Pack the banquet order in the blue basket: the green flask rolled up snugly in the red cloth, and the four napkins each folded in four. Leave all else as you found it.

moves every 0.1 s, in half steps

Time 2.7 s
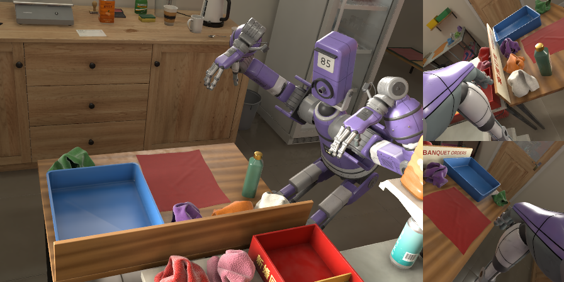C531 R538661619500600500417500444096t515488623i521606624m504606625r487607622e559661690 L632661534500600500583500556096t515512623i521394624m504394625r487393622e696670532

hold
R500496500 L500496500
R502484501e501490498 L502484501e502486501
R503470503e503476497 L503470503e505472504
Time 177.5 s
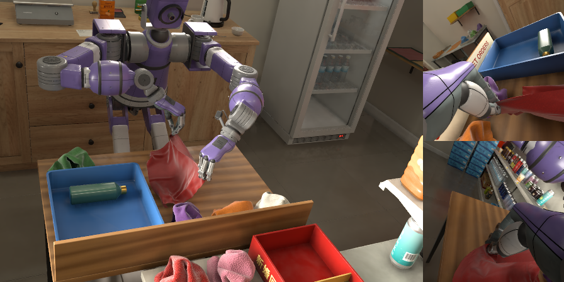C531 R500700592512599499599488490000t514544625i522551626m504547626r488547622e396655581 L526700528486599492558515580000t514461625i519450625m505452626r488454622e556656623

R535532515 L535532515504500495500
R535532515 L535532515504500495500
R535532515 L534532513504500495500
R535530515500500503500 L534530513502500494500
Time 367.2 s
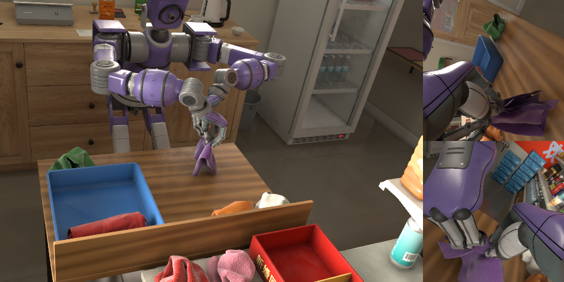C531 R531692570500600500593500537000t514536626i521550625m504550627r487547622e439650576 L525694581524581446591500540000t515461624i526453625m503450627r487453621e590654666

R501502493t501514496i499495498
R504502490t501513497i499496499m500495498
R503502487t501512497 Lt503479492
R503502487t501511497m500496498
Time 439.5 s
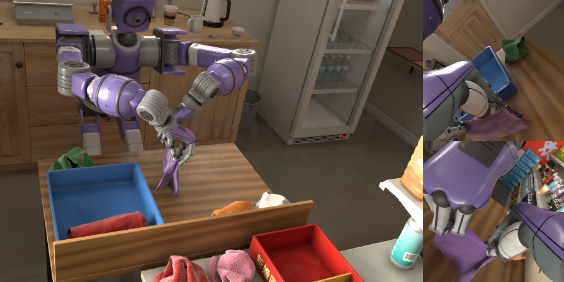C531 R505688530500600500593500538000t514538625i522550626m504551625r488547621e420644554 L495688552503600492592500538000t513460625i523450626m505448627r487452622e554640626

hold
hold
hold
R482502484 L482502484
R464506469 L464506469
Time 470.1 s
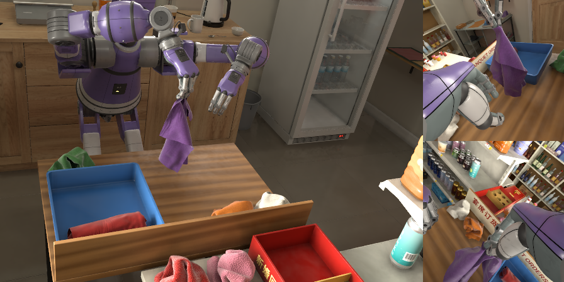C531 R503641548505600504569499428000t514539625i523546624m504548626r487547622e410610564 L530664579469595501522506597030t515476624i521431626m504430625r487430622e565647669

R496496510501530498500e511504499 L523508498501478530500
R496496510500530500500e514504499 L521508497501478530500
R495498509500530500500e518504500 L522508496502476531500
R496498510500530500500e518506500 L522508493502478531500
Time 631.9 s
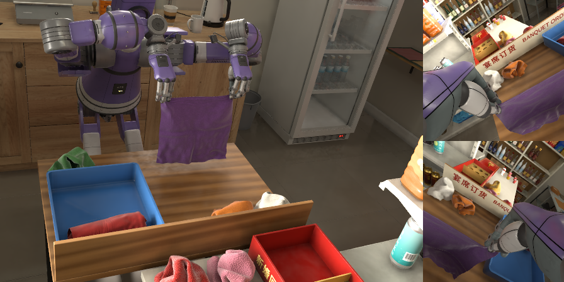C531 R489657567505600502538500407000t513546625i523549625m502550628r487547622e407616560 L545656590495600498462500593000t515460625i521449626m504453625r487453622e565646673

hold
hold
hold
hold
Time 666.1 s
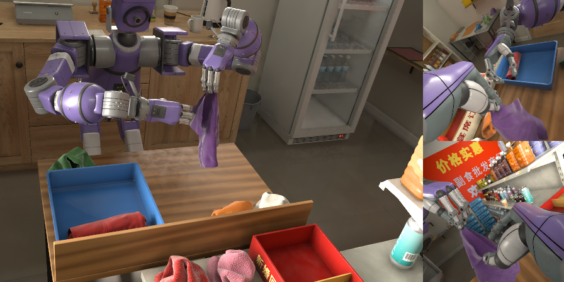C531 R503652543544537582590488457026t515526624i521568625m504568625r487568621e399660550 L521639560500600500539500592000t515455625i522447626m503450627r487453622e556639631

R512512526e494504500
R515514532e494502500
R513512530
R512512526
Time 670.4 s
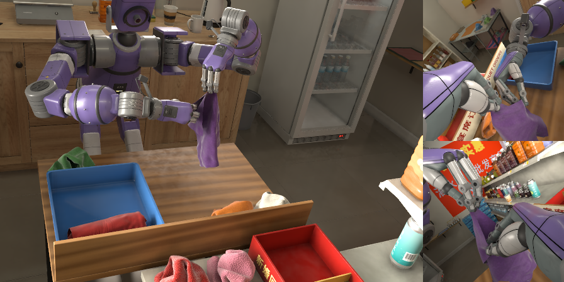C531 R511659559544537582590488457000t514540626i522552626m503550626r488549622e398663550 L521639560500600500539500592000t515455625i522447626m503450627r487453622e556639631

Rt502514495i498491497m501497498r500497500
Rt503520492i498488495m501495497
Rt503521492i498487495
R503500500
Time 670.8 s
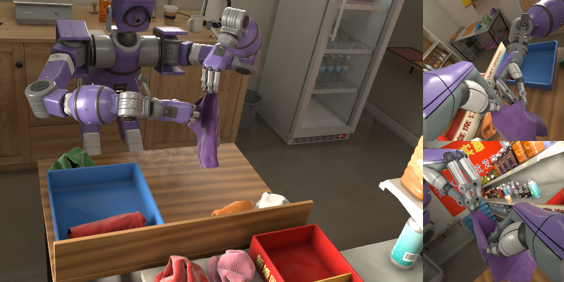C531 R511659559544537582590488457000t514542625i520552626m504551626r488547622e398663550 L521639560500600500539500592000t515455625i522447626m503450627r487453622e556639631

hold
R503500500
hold
hold
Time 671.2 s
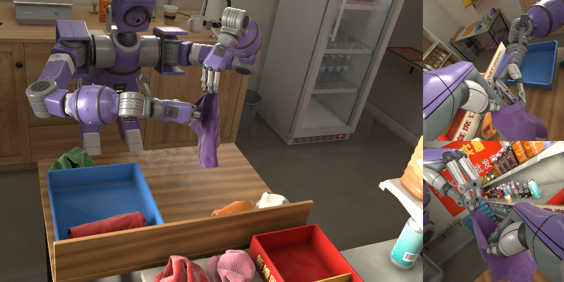C531 R511659559544537582590488457000t514542625i520551626m504551626r488547622e399663550 L521639560500600500539500592000t515455625i522447626m503450627r487453622e556639631

hold
hold
hold
hold
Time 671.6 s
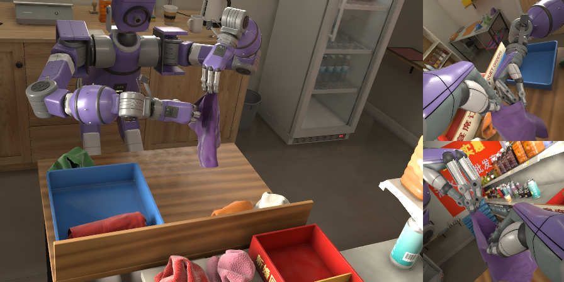C531 R511659559544537582590488457000t514542625i520551626m504551626r488547622e399663550 L521639560500600500539500592000t515455625i522447626m503450627r487453622e556639631

hold
hold
hold
hold
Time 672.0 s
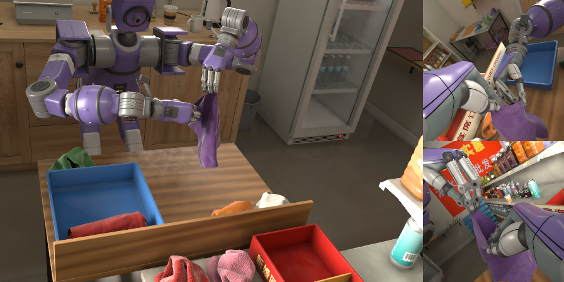C531 R511659559544537582590488457000t514542625i520551626m504551626r488547622e399663550 L521639560500600500539500592000t515455625i522447626m503450627r487453622e556639631

hold
Lt501491498i499505499m501504498r500499500
Lt501502500i499497500m501496499r499491501
Lt500514500i500488500m501486500r500486501
Lt500520500i500486500m501484499r500484500
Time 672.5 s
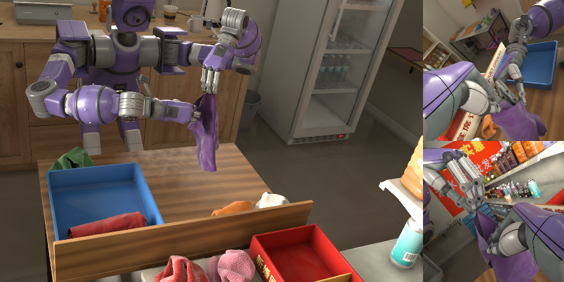C531 R511659559544537582590488457000t514542625i520551626m504551626r488547622e399663550 L521639560500600500539500592006t515462625i521440626m504441626r487442622e556639631

Lt500517499i500488499m501486499r501490499
Lm500494499r500492499
Lr500495500
Lt500501500
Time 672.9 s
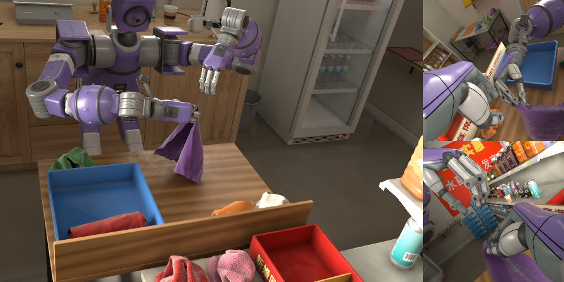C531 R511659559544537582590488457000t514542625i520551626m504551626r488547622e399663550 L521639560500600500539500592028t515475624i521432625m504432625r487432621e556639631

hold
hold
hold
hold
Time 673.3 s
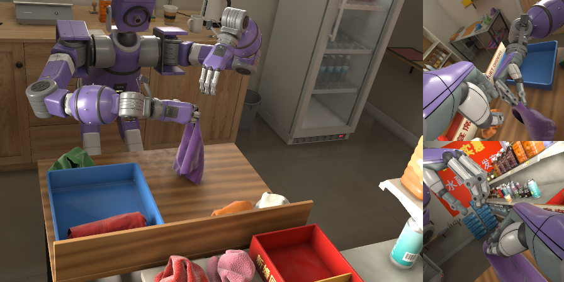C531 R511659559544537582590488457000t514542625i520551626m504551626r488547622e399663550 L521639560500600500539500592028t515475624i521431625m504432625r487431622e556639631

hold
hold
R500498497 L502492501
R497498495 L505474504
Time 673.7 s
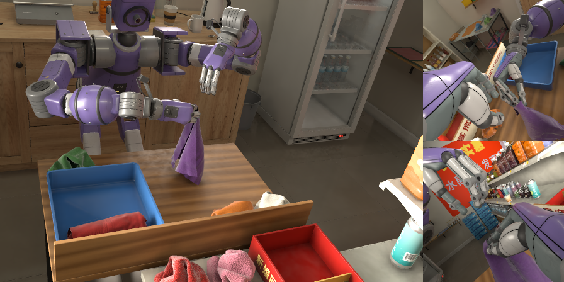C531 R511659559544537582590488457000t514542625i520551626m504551626r488547622e399663550 L521638560500600500539500592028t515475624i521431625m504432625r487431622e556639631

R492496493 L511462509
R489496491 L516464512
R488492490496500502500 L525478517500500503500
R484486488488500505500 L535492520501496511500
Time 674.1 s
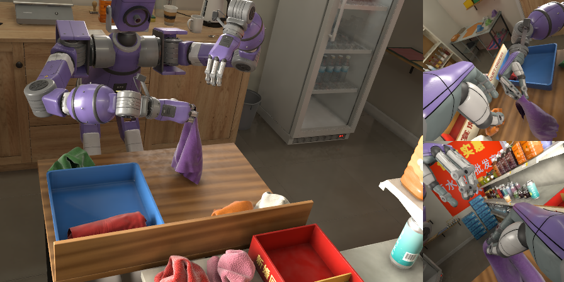C531 R509657557543539581590488458000t514542625i520551626m504551626r488547622e398662550 L525632563498600500539501592028t515475624i521431625m504432625r487431622e556636632

R478472486479498509500e487454497 L547506528501492517500
R472456484475498510500e490438496 L562516538502488523500
R470446482471498512500e486432501 L571522543502488525500
R470440482470498513500 L574526543502488528500
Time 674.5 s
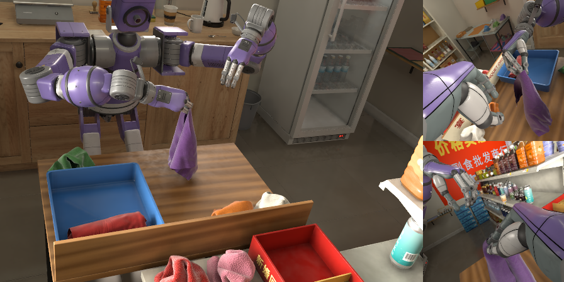C531 R503649553539557573591487461000t514542625i520552626m504551626r488547622e395651550 L537635570482598500531505595028t515475624i521431625m504432625r487431622e561641642

R475442486470498513500 L564530537503488527500e520532560
R487452494470498513500 L547528525503488527500e514524554
R496460499468498512500 L535530517503488527500e512522545
R500468503470498513500 L528530511503488527500e507528535
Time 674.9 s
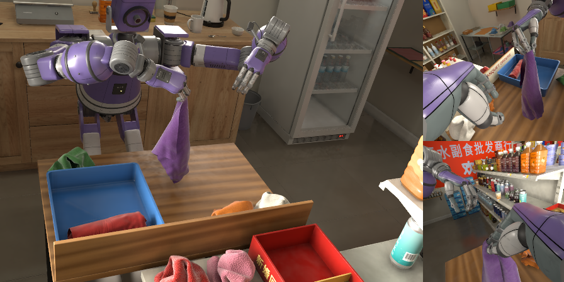C531 R500640551532574559593488465000t514542625i520552626m504551626r488547622e396638551 L546641575463593500521509597028t515475624i521431625m504432625r487431622e564647652

R502470504470498513500 L523530507503488527500
R502472504468498512500 L519530506502486528500
R502474504468498512500 L518532507500486527500
R502476504470498513500 L516532506500488527500
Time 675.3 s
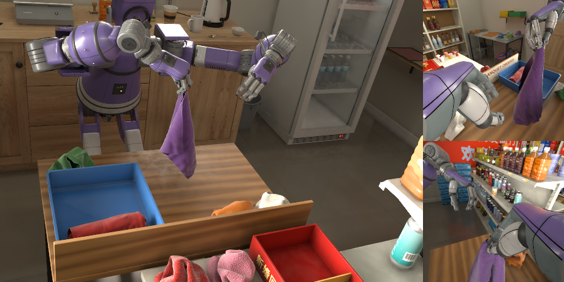C531 R500635551524588541594489469000t514543625i520552626m504551626r488547622e399629554 L549647577446584496510511599028t515475624i521431625m504432625r487431622e565652659

R502478504470498513500 L516534506503488527500
R503480505470498513500 L515534505503488527500
R502480504468498512500 L512534505502488528500
R503480505468498512500 L507536504502488528500
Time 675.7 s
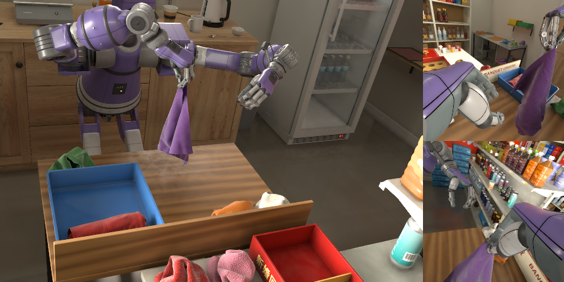C531 R500631552515597521596491472000t513543625i520551626m504551626r488547622e403620558 L551653577431572493499510600028t515475624i521431625m504432625r487431622e565656666

R502480504470498513500 L507536504503488527500
R503480505470498513500e515458526 L506536502502488525500
R503480505470498513500e516462524 L501538498500486527500
R502480507468498512500e518474519 L495540496502486528500
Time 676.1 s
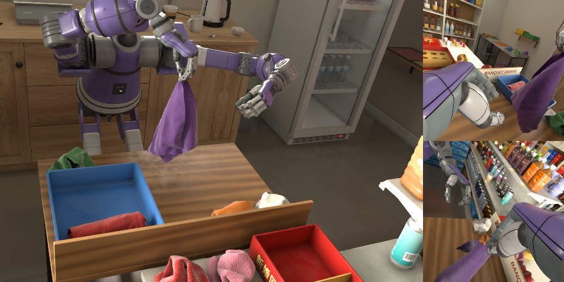C531 R501627552505600500597495475000t513543625i520551626m504551626r488547622e407612562 L551661577419558487489507599028t515475624i521431625m504432625r487431622e565659673

R505480507468498512500e522484514 L488540490502488528500
R506482505470498513500e528488514 L479542484503488527500
R508482507470498513500e528484516 L472544481503488527500
R506482508470498513500e524484518 L469544478502488528500
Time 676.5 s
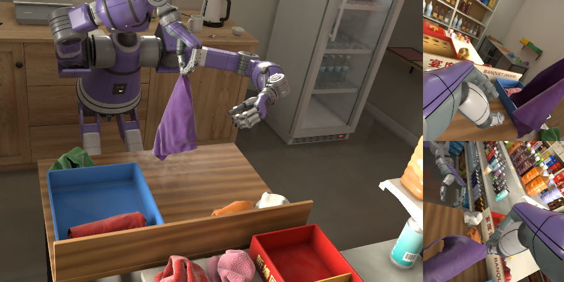C531 R501624552496598478597499477000t513543625i520551626m504551626r488547622e412609565 L546669574411541481480502598028t515475624i521431625m504432625r487431622e564660677

R505484507475498510500e519486514 L472536481502490523500
R503492503486500504500 L485520490501494511500
L495506496
R500500500500500500500
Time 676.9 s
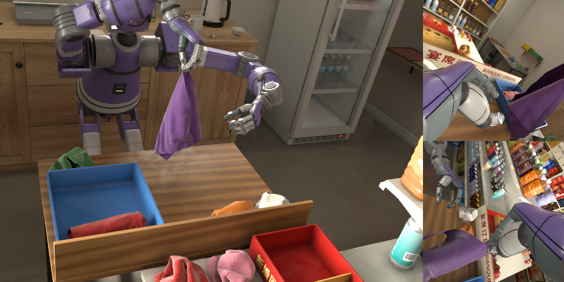C531 R502622552493595470597500477000t513543625i520551626m504551626r488547622e414607567 L543672572409534477476500597028t515475624i521431625m504432625r487431622e564662678

hold
hold
hold
hold
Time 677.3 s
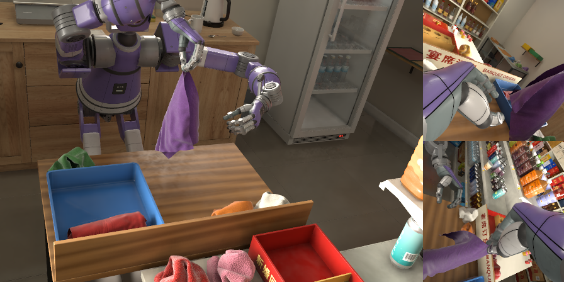C531 R502622553493595470597500478000t513543625i520551626m504551626r488547622e414607567 L543672572409534477476500597028t515475624i521431625m504432625r487431622e564662678

L497498500
hold
hold
hold
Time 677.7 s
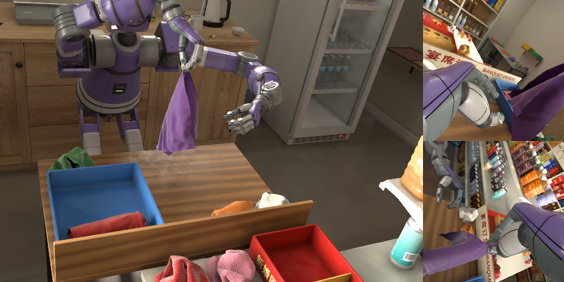C531 R502622553493595470597500478000t513543625i520551626m504551626r488547622e414607567 L543672572409534477476500597028t515475624i521431625m504432625r487431622e564661678

hold
hold
hold
hold
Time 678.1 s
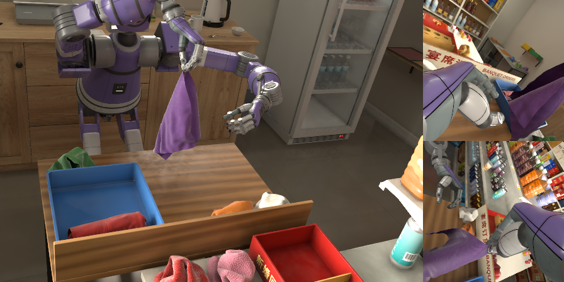C531 R502622553493595470597500478000t513543625i520551626m504551626r488547622e414607567 L543672572409534477476500597028t515475624i521431625m504432625r487431622e564661678

hold
hold
hold
hold
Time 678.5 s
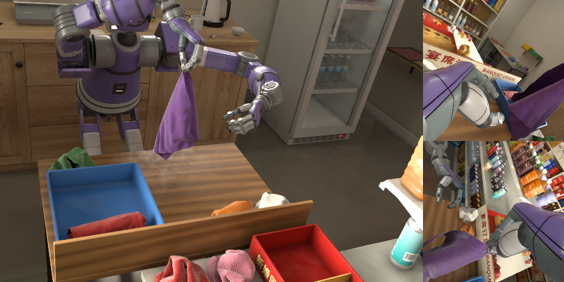C531 R502622553493595470597500478000t513543625i520551626m504551626r488547622e414607567 L543672572409534477476500597028t515475624i521431625m504432625r487431622e564661678

hold
hold
hold
hold
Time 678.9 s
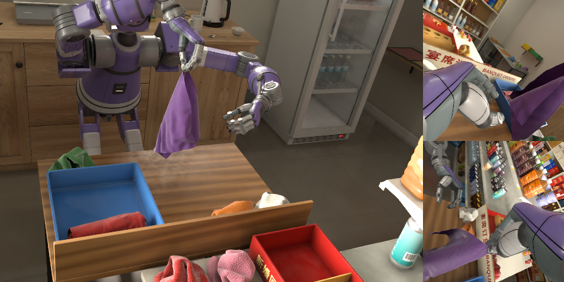C531 R502622553493595470597500478000t513543625i520551626m504551626r488547622e414607567 L543672572409534477476500597028t515475624i521431625m504432625r487431622e564661678

hold
hold
hold
hold
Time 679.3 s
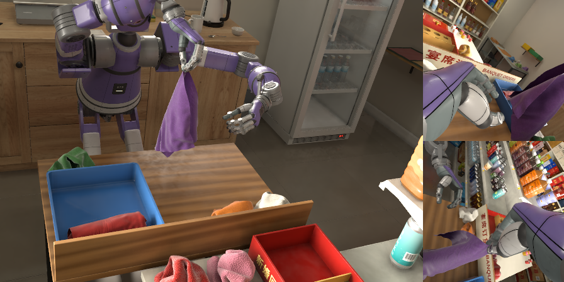C531 R502622553493595470597500478000t513543625i520551626m504551626r488547622e414607567 L543672572409534477476500597028t515475624i521431625m504432625r487431622e564661678

hold
hold
hold
hold
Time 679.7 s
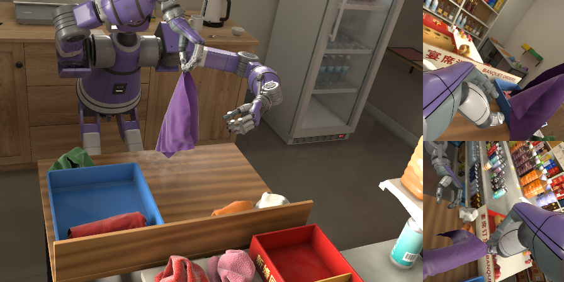C531 R502622553493595470597500478000t513543625i520551626m504551626r488547622e414607567 L543672572409534477476500597028t515475624i521431625m504432625r487431622e564661678

hold
hold
hold
hold
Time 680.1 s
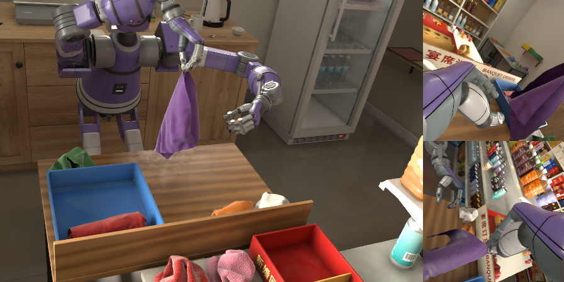C531 R502622553493595470597500478000t513543625i520551626m504551626r488547622e414607567 L543672572409534477476500597028t515475624i521431625m504432625r487431622e564661678

hold
hold
hold
hold
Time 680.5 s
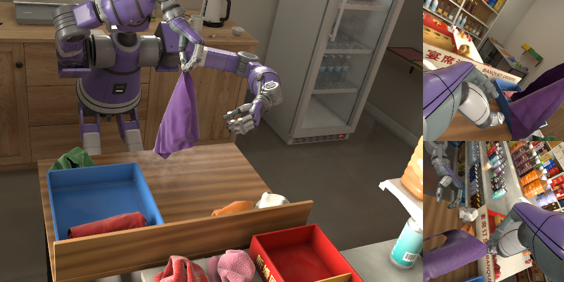C531 R502622553493595470597500478000t513543625i520551626m504551626r488547622e414607567 L543672572409534477476500597028t515475624i521431625m504432625r487431622e564661678

hold
hold
hold
hold
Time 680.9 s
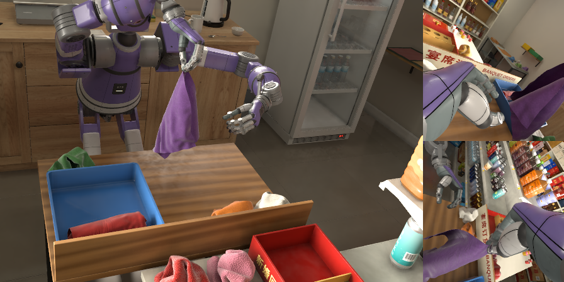C531 R502622553493595470597500478000t513543625i520551626m504551626r488547622e414607567 L543672572409534477476500597028t515475624i521431625m504432625r487431622e564661678

hold
hold
hold
hold
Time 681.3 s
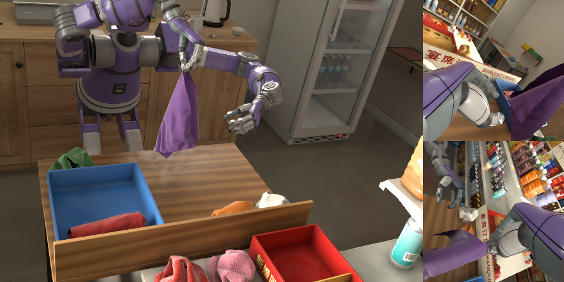C531 R502622553493595470597500478000t513543625i520551626m504551626r488547622e414607567 L543672572409534477476500597028t515475624i521431625m504432625r487431622e564661678

hold
hold
hold
hold
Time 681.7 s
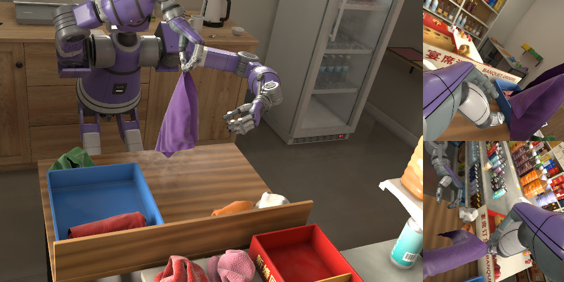C531 R502622553493595470597500478000t513543625i520551626m504551626r488547622e414607567 L543672572409534477476500597028t515475624i521431625m504432625r487431622e564661678

hold
hold
hold
hold
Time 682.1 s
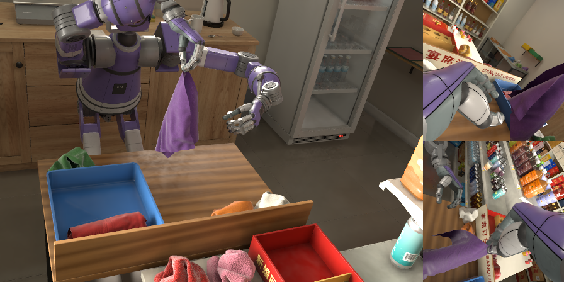C531 R502622553493595470597500478000t513543625i520551626m504551626r488547622e414607567 L543672572409534477476500597028t515475624i521431625m504432625r487431622e564661678

hold
hold
hold
hold
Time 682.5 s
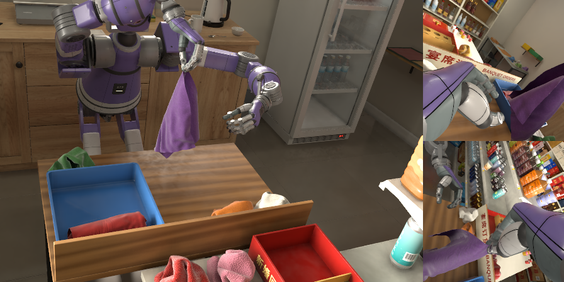C531 R502622553493595470597500478000t513543625i520551626m504551626r488547622e414607567 L543672572409534477476500597028t515475624i521431625m504432625r487431622e564661678

hold
hold
hold
hold
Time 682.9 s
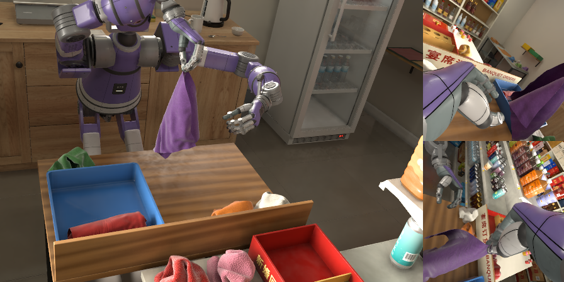C531 R502622553493595470597500478000t513543625i520551626m504551626r488547622e414607567 L543672572409534477476500597028t515475624i521431625m504432625r487431622e564661678

hold
hold
hold
hold
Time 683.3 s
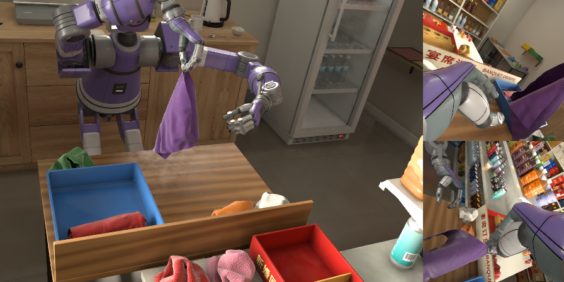C531 R502622553493595470597500478000t513543625i520551626m504551626r488547622e414607567 L543672572409534477476500597028t515475624i521431625m504432625r487431622e564661678

R498500499500510500500 L497502495494496500500
R500500497500520500500e512500505 L492504491490494502500
R500500497500524500500 L491504489487492502500
R500502497500524500500e517500504 L491504489489492501500
